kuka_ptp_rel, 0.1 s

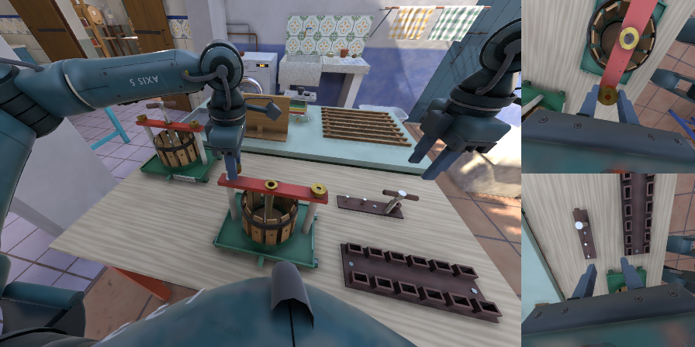R joints 126 58 -113 104 -71 94 -48, 433 -297 270, 0 -1 -100, -100 0 0, 44. L joints 104 34 -88 108 -76 96 166, 409 109 240, -1 1 -100, -100 -4 1, 32. Torso joints 336. Base. Head 7 43. Camera 112 10 509, 73 9 -68, 12 -99 0

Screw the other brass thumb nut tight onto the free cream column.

L: PTP_REL {A1 -0.11, A2 0.09, A3 -0.06, A4 0.10, A5 -0.12, A6 -0.09, A7 -0.02}
L: GRIP(0.0)
